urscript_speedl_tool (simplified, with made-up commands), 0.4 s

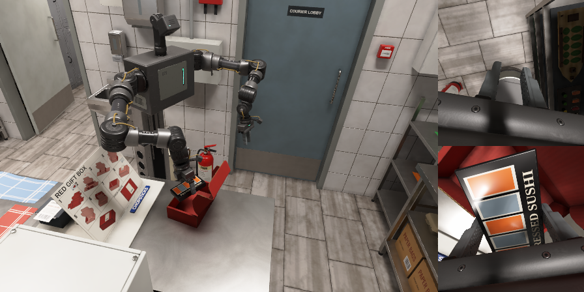R -113 908 974, 17 99 0, 61 -11 -79, 82. L 197 899 1364, 15 98 -15, -58 -4 -82, 30. Base. Camera 1930, 2 57 82, 100 -4 0

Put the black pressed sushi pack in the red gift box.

right: speedl(in_tool([0.041, 0.008, 0.027, 0.19, -0.16, -0.82]), a=5)
right: rq_move(68)
left: speedl(in_tool([0.000, 0.000, 0.000, 0.00, 0.00, 0.00]), a=5)
left: rq_move(186)
set_base([0.000, 0.000, 0.000])
